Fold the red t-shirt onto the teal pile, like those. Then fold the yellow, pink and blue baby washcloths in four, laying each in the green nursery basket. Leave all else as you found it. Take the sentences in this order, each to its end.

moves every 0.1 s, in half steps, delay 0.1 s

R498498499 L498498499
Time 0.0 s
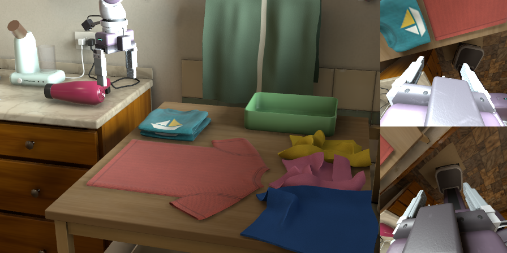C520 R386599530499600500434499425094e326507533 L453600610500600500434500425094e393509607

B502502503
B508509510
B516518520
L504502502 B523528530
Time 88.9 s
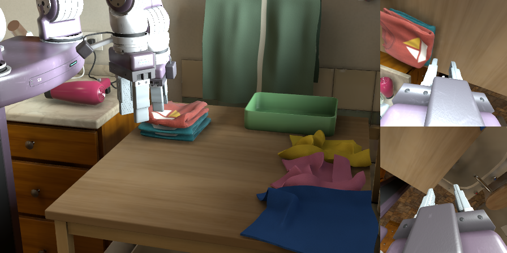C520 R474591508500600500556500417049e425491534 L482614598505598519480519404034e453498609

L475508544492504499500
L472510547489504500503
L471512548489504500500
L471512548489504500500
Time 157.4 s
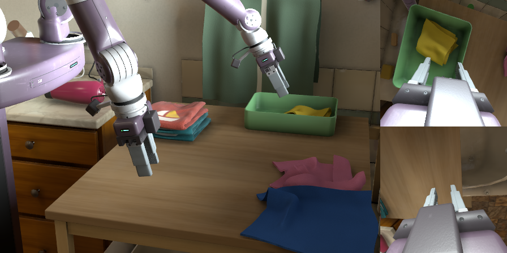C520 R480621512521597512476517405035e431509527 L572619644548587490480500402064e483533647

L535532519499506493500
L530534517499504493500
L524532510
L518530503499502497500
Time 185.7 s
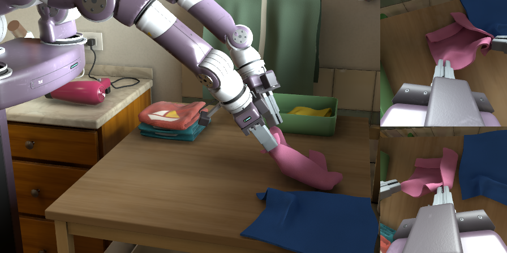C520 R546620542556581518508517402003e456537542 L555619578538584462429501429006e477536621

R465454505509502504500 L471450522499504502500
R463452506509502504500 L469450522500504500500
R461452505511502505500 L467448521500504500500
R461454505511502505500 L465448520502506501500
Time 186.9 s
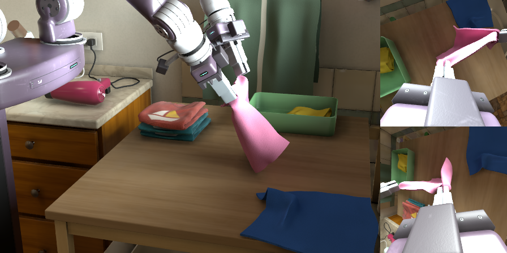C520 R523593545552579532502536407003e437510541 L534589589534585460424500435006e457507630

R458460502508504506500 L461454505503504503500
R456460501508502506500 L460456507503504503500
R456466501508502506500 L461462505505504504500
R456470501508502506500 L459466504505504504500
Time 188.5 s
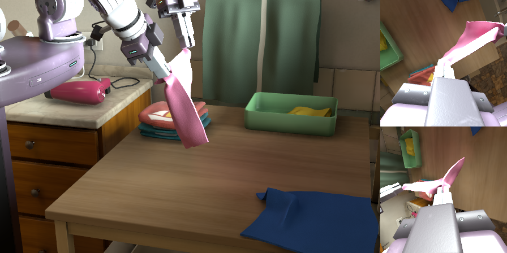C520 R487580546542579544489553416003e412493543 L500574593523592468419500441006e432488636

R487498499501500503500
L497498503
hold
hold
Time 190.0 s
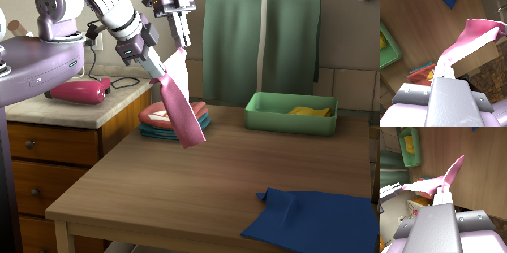C520 R485580546541579545488553416003e410492543 L498574593522592469419500441006e430487636

hold
R496500498498504504500 L494500500
R491502501500506506500 L489502495
R488504503500508506500e499500502 L485504494e499492497
R485506505501508509500e497500503 L483506495e500490496
R483508504502510512500 L480510496502500501500
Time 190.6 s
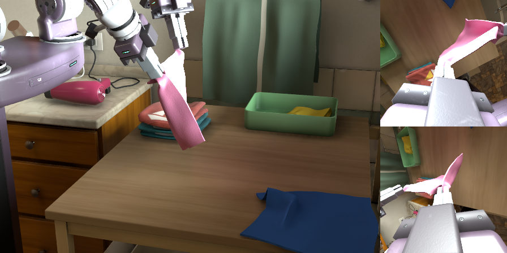C520 R483580547540581544484553417003e410492544 L496575592522592469419500441006e430487636

R480510502503510512500 L478512495504500502500
R476514501505512513500 L474514494505500504500
R472518499505514515500 L472518495505500504500
R470520498506516518500 L469520496507500505500
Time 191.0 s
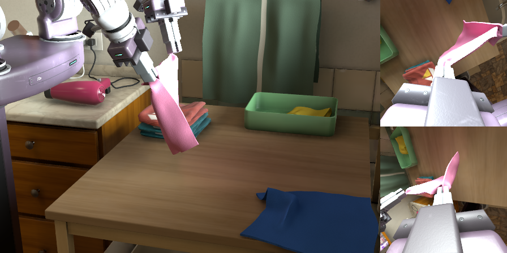C520 R479583547536583543473553420003e409491544 L492578591521593472419501441006e429486635

R469520496507516518500 L468520498508498506500
R469520496508514517500 L468520498509498508500
R469520496509514515500 L469520496508498508500
R474520495509514515500 L473520497508498506500
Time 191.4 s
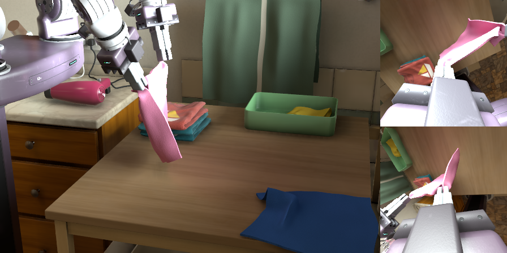C520 R473588547531585543458553426003e409492543 L486582590518596477420500440006e429486634

R476518496508512512500 L477516499508500506500
R480514496505508509500 L480512500507500505500
R486508498503506508500 L485510500
R492504499502504505500 L491504501501500503500
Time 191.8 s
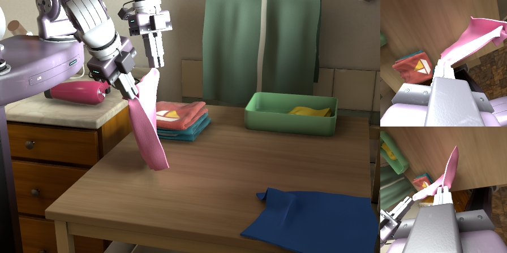C520 R468592546527584546447553434003e410493541 L481586589514597483421501439006e430487631

L497500501
hold
hold
hold
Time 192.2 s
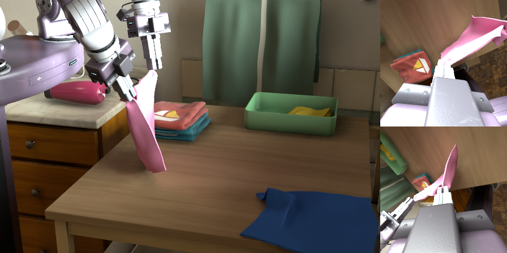C520 R468592545526585547445553435003e411493541 L480587589513598483421500439006e430487631

hold
hold
hold
hold
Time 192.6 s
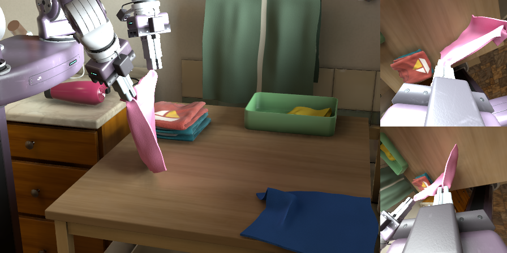C520 R468592545526585547445553435003e411493541 L480587589513598483421500439006e430487631

hold
hold
R504502502 L503504503
R509508504498502499500 L509510504
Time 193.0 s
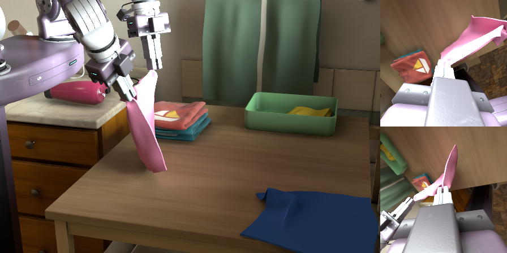C520 R468592545526585547445553435003e411493541 L480587589513598483421500439006e430487631

R516514503499502497500e504506500 L516514504e523500488
R521516502499502497500 L520516504
R523518503497504497500 L524518504
R524518504 L524520504
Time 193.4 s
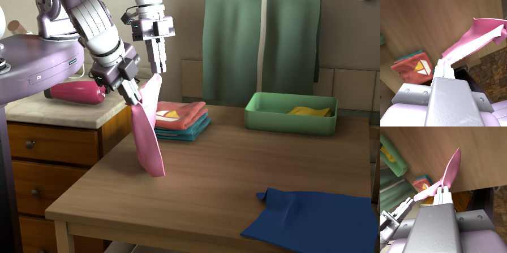C520 R471595546527585546445553435003e414495540 L483590590513598483421500439006e434488629

R525518502497502497500 L526520505
R528518501498500495500e533508490 L527520503e515512495
R530520500498498495500 L530518500
R533520499498496495500 L532520501
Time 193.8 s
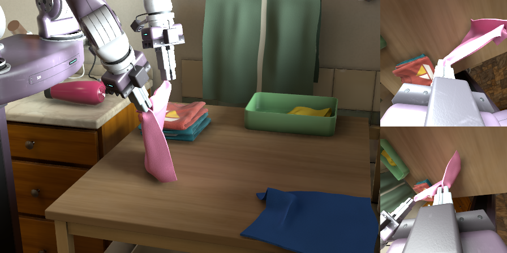C520 R477600546529585544446553435003e419498539 L489595590513598483421500439006e440491627

R535520500499496493500 L534522501
R535520500499494491500 L537520500
R536520498499492491500 L537518500
R538520499499492493500 L538520499
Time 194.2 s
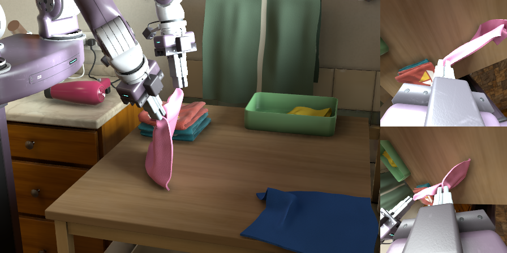C520 R485604546531584545451555432003e425503537 L497599590512598483421500439006e446496625

R536520498499494493500 L538520499
R536518496499494491500 L536520498
R535518495499494491500 L534518497
R535518495499494491500 L535518495
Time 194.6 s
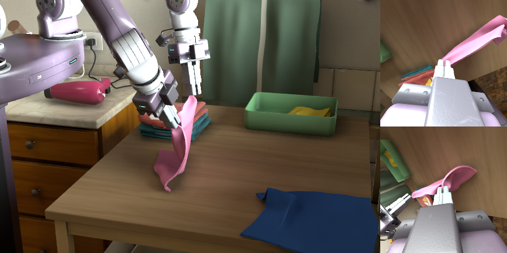C520 R493609545533582546458557429003e432509535 L505604589512598483421500439006e453501623

R537518494499494491500 L536518496499500497500
R540520493499494491500 L538520497
R540520493499494491500 L539520495497500497500
R537518494499494491500 L537518494
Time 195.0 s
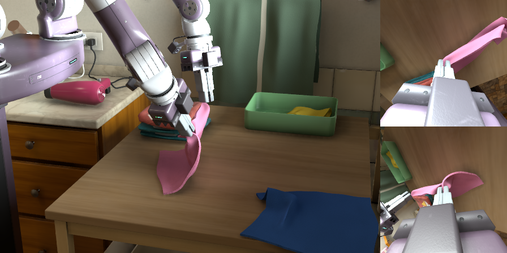C520 R501614544535581548464559427003e437516533 L513609588513598483421500439006e460507621

R533516494499494491500 L533516494497500497500
R528512495500494494500 L528514496
R522508494500496494500 L522510499
R514506497 L516506498499500497500
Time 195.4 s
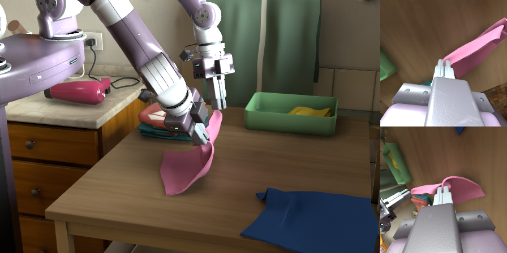C520 R509618542536579550470560426003e442523532 L521613586514597481421500439006e465512620

R507502499
hold
L497498501
hold
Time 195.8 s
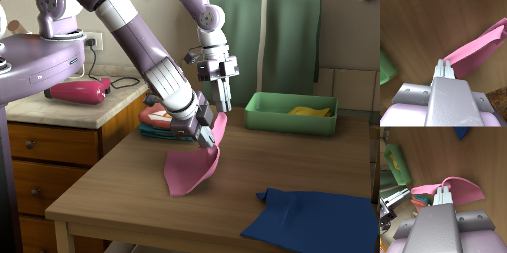C520 R511619542537578550472561426003e443525531 L523614586515597481421500439006e466514620

R497498501501498498500
hold
hold
hold
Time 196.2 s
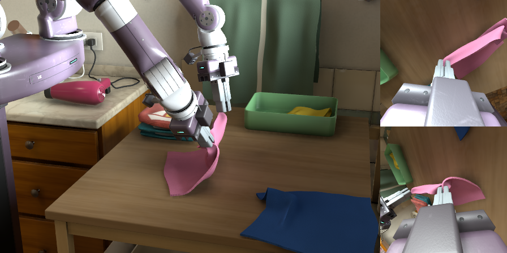C520 R511619542537578551473561426003e443525531 L523614586515597481421500439006e466514620

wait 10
R500500500 L497500501
R502502496500498500500 L493502501
R503504493500494500500 L487506501500498500500
R506508492498492499500 L481510499
R505512489498492499500 L477514499500496500500
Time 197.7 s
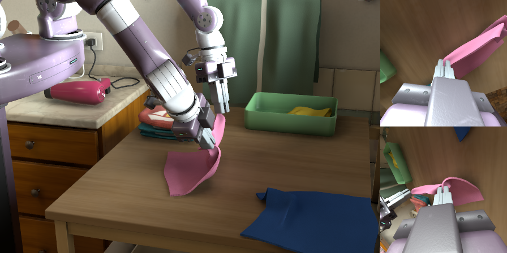C520 R512620541536578552475561425003e444527530 L522615586515597481421500438006e466514620

R505512487500490500500 L477514499500496500500
R503512488500490500500 L472516499500496500500
R502514490498490499500 L472516499500496500500
R499514491499490497500 L472516499500496500500
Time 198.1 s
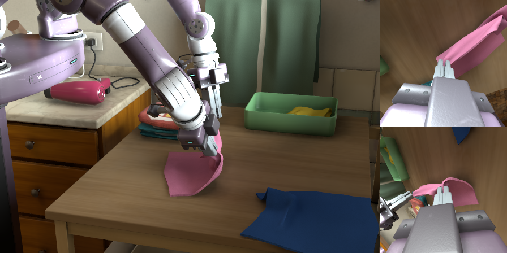C520 R513623538532578554480561424003e446531528 L517619585516597481423500436006e464514619

R494512493499490497500 L471516501502496501500
R492510494499492497500 L471516501
R488512497500492500500 L467518501502496501500
R485512500500492500500 L467518501501496503500
